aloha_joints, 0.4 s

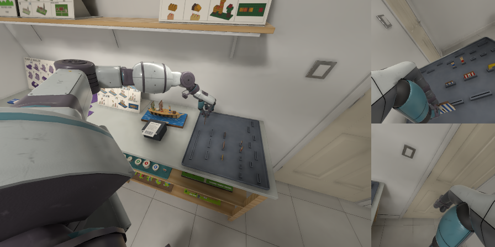R joints 109 56 -51 119 -108 102 -127, 648 -247 496, 0 0 -100, 100 0 0, 119, tips 21 -14 152, 30 130 154, 6 130 155. L joints 94 78 -83 102 107 -42 -34, 675 412 141, 5 -7 -100, -69 72 -9, 0, tips 21 -44 153, 25 -62 154, 9 -54 81. Torso joints 474. Base. Head 48 44. Camera 175 60 640, 49 53 -69, 74 -68 0
[1.642, 1.361, -1.445, 1.780, 1.861, -0.730, -0.595, 0.00, 0.021, -0.044, 0.153, 0.025, -0.062, 0.154, 0.009, -0.054, 0.081, 1.899, 0.980, -0.888, 2.074, -1.886, 1.785, -2.217, 1.00, 0.021, -0.014, 0.152, 0.030, 0.130, 0.154, 0.006, 0.130, 0.155, 0.474, 0.000, 0.000, 0.000, 0.829, 0.767]

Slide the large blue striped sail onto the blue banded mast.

[1.614, 1.495, -1.374, 1.732, 2.030, -0.828, -0.790, 0.00, 0.022, -0.050, 0.151, 0.026, -0.058, 0.153, 0.009, -0.054, 0.082, 1.899, 0.981, -0.888, 2.075, -1.887, 1.785, -2.217, 1.00, 0.021, -0.014, 0.152, 0.030, 0.130, 0.154, 0.006, 0.130, 0.155, 0.474, 0.000, 0.000, 0.000, 0.829, 0.767]
